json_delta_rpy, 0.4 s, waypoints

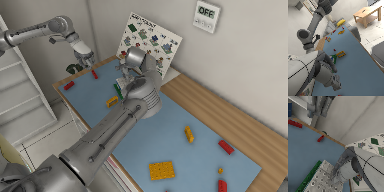R 723 165 873, 0 0 -100, 39 92 0, 0, tips 18 41 122, 19 60 124, 7 47 79, -11 44 71. L 583 307 945, 0 0 -100, -16 99 0, 1, tips 18 -39 122, 19 -63 124, 7 -47 80, -11 -44 71. Base. Camera 182 -453 1585, 51 46 -73, 66 -75 0

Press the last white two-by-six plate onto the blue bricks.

{"right": {"position": {"x": -1.4, "y": -0.1, "z": -24.9}, "rotation": {"roll": -0.1, "pitch": 0.0, "yaw": 0.1}, "thumb": {"thumb_x": 1.4, "thumb_y": 12.0, "thumb_z": -4.5}, "index": {"index_x": 2.3, "index_y": -11.5, "index_z": -5.5}, "middle": {"middle_x": 0.0, "middle_y": 0.0, "middle_z": -2.8}, "ring": {"ring_x": 0.0, "ring_y": 0.0, "ring_z": -2.9}}, "left": {"position": {"x": -0.5, "y": -0.2, "z": 0.4}, "thumb": {"thumb_x": -0.4, "thumb_y": 0.1, "thumb_z": 0.0}, "index": {"index_x": -0.1, "index_y": 1.1, "index_z": -0.2}, "middle": {"middle_x": -0.1, "middle_y": -0.3, "middle_z": -0.3}, "ring": {"ring_x": 0.0, "ring_y": 0.4, "ring_z": -0.5}}, "base": {"forward": 0.0, "left": -0.1, "turn_left": 0.0}}
